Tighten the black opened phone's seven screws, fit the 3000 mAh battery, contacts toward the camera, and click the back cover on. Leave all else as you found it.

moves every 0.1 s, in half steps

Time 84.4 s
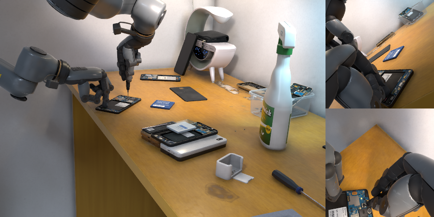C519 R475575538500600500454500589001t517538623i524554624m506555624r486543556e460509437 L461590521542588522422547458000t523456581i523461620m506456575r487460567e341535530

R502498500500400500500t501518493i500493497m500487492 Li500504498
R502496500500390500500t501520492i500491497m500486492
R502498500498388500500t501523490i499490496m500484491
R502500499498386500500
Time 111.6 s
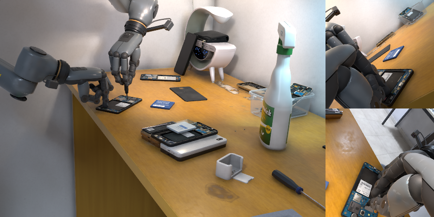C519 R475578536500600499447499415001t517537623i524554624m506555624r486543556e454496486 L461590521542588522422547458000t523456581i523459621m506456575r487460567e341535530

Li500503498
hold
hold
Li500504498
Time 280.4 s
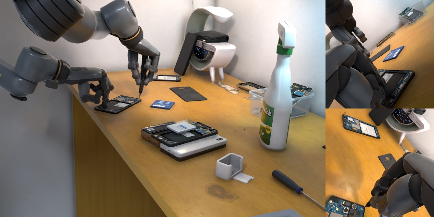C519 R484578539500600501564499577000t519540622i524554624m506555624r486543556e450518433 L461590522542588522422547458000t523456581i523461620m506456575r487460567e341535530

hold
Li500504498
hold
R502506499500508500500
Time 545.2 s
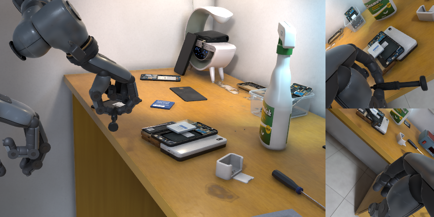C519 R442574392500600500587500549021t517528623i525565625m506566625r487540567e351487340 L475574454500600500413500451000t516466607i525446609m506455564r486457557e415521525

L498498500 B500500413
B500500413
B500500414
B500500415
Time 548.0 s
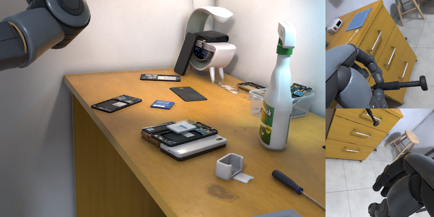C519 R379573320500600500596500472021t517528623i525565625m506566625r487540567e275487352 L446574340501600500404501528000t516466607i525446609m506455564r486457557e452522433

B567501526
B569502527
B568502527
B566502525
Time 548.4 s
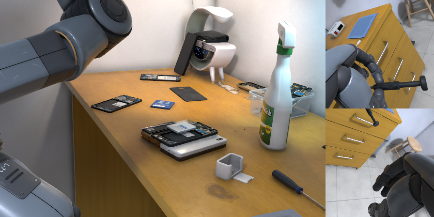C519 R408573299500600500598500480021t517528623i525565625m506566625r487540567e302487323 L473574324500600500402500520000t516466607i525446609m506455564r486457557e472522418

B563501522
B558501521
B550501519
B542501517
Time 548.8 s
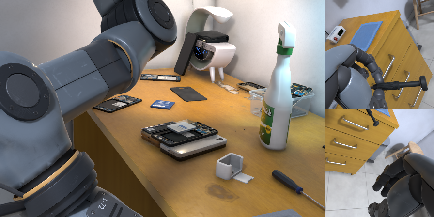C519 R432574284500600501599501486021t517528623i525565625m506566625r487540567e326487300 L496574313500600500401500514000t517466607i525446609m506455564r486457557e489522406

R497498503 B534501512
L495496503 B524501508
B513500504
B504500502
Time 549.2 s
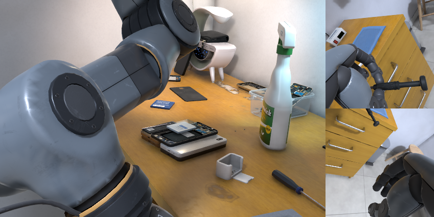C519 R441574279499600500599501488021t517528623i525566625m506566625r487540567e337487290 L504574309500600500401500512000t517466607i525446609m506455564r486457557e497522401

B500500506
B500500514
B501500525
L506504499 B503500535
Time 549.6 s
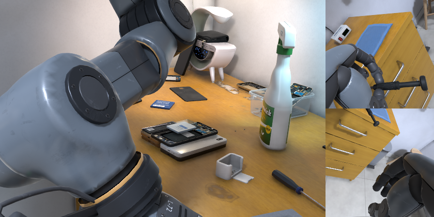C519 R446573281500600500600500493021t517528623i525566625m506566625r487540567e341487288 L508574314501600500400501507000t517466607i525446609m506455564r486457557e497522404

B503500543
R502500500 L501500502 B503500549
B504501555
R500498502 B505501562
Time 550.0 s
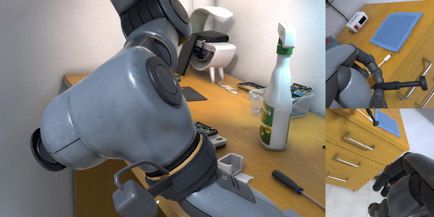C519 R465573287500600500600500508021t517528623i525566625m506566625r487540567e358487279 L521574330501600500400501492000t517466607i525446609m506455564r486457557e496522416

L502500500 B504501568
R504500501 B504501573
B505501577
L500498502 B506501580
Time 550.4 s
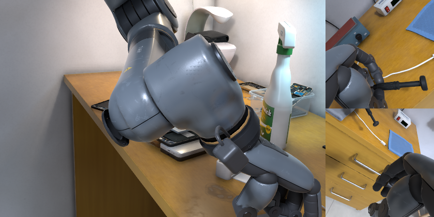C519 R489573301500600500595500530021t517528623i525566625m506566625r487540567e386487270 L534574355500600500405500470000t517466607i525446609m506455564r486457557e491522434

B506501582
B505501583
B505501584
B505501584
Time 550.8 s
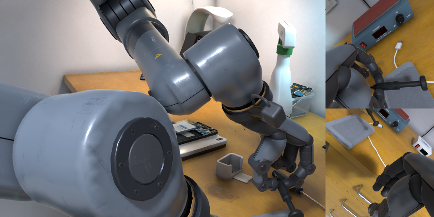C519 R512573323500600500585500552021t517528623i525566625m506566625r487540567e419487267 L542574387500600500415500448000t517466607i525446609m506455564r486457557e481522452

B506501582
B505501579
B505501576
B504501572
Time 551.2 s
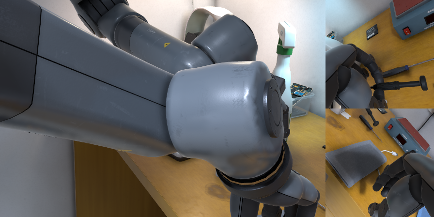C519 R528573349500600500571500571021t517528623i525566625m506566625r487540567e451487273 L543574417500600500429500429000t517466607i525446609m506455564r486457557e468522467

B504501567
B504501561
B504501554
B503501547
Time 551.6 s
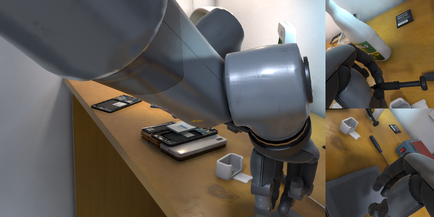C519 R536573370500600500557500582021t517528623i525566625m506566625r487540567e475487282 L538574440500600500443500418000t517466607i525446609m506455564r486457557e455522476

L500500498 B502501540
R499500498 Lt505488494 B502501532
B501501524
B501501515
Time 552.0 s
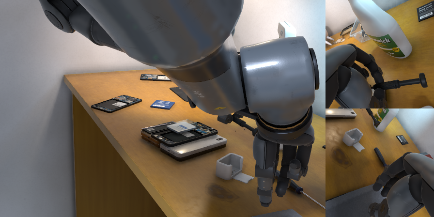C519 R538573380500600500550500587021t517528623i525566625m506566625r487540567e487487289 L535574450500600500450500413000t517466607i525445609m506455564r486457557e447522480

R499500498 L501500496 B500501508
B504501510
B512501524
L499500504 B521501542
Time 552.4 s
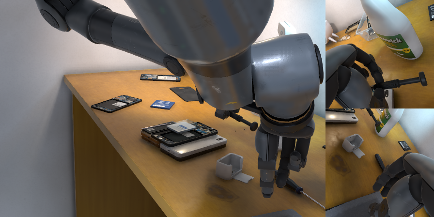C519 R541573389500600500544500590021t517528623i525565625m506566625r487540567e494487293 L533573458501600501456501410000t518466607i525445609m506455564r486457557e445522482

R506502508 B527502553
L504504509498500501500 B531502556
R501500504 B530502555
L498498500 B526501547
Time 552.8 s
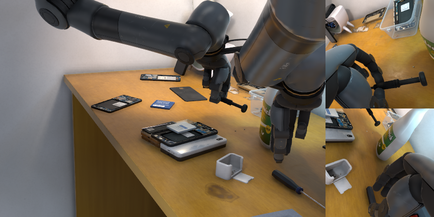C519 R552574419500600500527501596021t517528623i525566625m506566625r487540567e521487315 L531574486500600500473500404000t518466607i525445609m506455564r486457557e440522492

Lt503489495i499510493 B519501535
R497498495 L497498495 B511500519
hold
R498498493 L499496494
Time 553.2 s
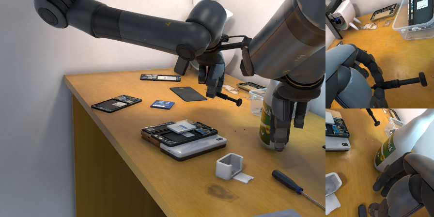C519 R554574427500600499523501597021t517528623i525566625m506566625r487540567e531487325 L531574493500600500477500403000t518466607i525445608m506455564r486457557e438522496

hold
hold
hold
hold
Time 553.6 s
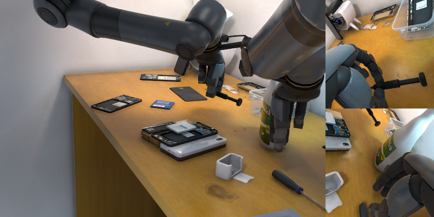C519 R553573427500600500523500597021t517528623i525566625m506566625r487540567e531487324 L530574493500600500477500403000t518466607i525445608m506455564r486457557e438522496

hold
hold
hold
hold
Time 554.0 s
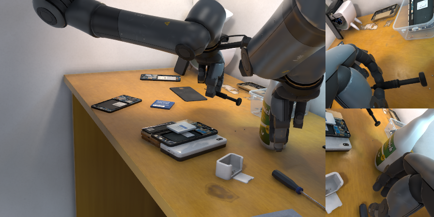C519 R553573427500600500523500597021t517528623i525566625m506566625r487540567e531487325 L530574493500600500477500403000t518466607i525445608m506455564r486457557e438522496

L510512535500502500500
L521524569500506500500
L523528584500508500500
L522528581500508500500
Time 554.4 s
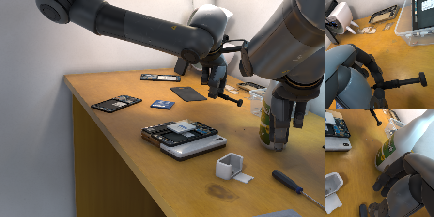C519 R553573427500600500523500597021t517528623i525566625m506566625r487540567e531487325 L534579506499600500473500404000t518466607i525445608m506455564r486457557e439520499

L518532570
L514538553500504498500
L510540527e510494500
L504540509
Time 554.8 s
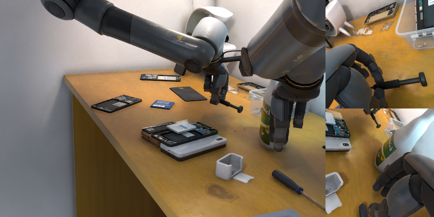C519 R553573427500600500523500597021t517528623i525566625m506566625r487540567e531487325 L537587516500600500471500404000t518466607i525445608m506455564r486457557e441518500

L500526500
hold
hold
hold
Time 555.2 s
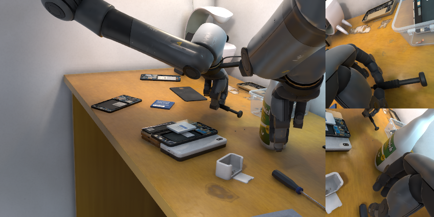C519 R553573427500600500523500597021t517528623i525566625m506566625r487540567e531487325 L537589516500600500471500404000t518466607i525445608m506455564r486457557e441518499

L500500502
L500504500
L500508500
L500512500
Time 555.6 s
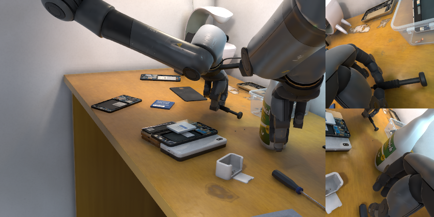C519 R553573427500600500523500597021t517528623i525566625m506566625r487540567e531487325 L537590516500600500471500404000t518466607i525445608m506455564r486457556e442518499

L500512500
L500510500
L500510500
L500512500
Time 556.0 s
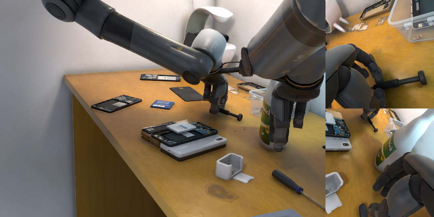C519 R553573427500600500523500597021t517528623i525566625m506566625r487540567e531487325 L537593516500600500471500404000t518466607i525445608m506455564r486457556e442518498

L498512500
L500510500
L500512500
L500500500
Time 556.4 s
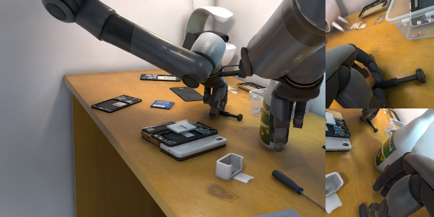C519 R553573427500600500523500597021t517528623i525566625m506566625r487540567e531487325 L537594516500600500471500404000t517466607i525445608m506455564r486457557e443519497

hold
hold
hold
hold
